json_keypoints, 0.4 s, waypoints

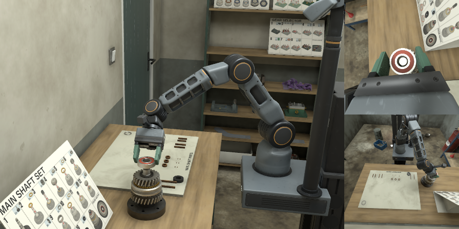R 517 321 201, 1 79 -62, 100 -1 0, 61. Base. Camera 269 1510 793, 13 -93 -34, -99 -15 2
{"arm": {"points": [515.9, 226.6, 274.9, 476.4, 321.4, 200.7, 557.7, 320.4, 200.7]}, "base": [0.0, 0.0, 0.000]}

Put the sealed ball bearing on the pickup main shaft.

{"arm": {"points": [515.7, 226.6, 249.8, 481.3, 321.4, 175.6, 552.8, 320.5, 175.6]}, "base": [0.1, 0.0, 0.000]}
